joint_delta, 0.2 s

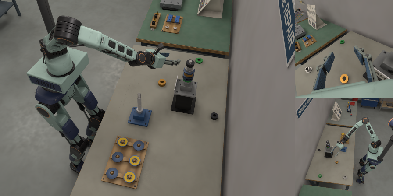R joints 35 44 53 116 82 19 36, 572 267 1079, 39 77 -50, 90 -43 4, 72. Torso joints 424. Base. Camera 856 -799 2061, -24 59 -77, 93 37 0

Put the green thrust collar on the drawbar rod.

R410542476439500458514500 B500500500
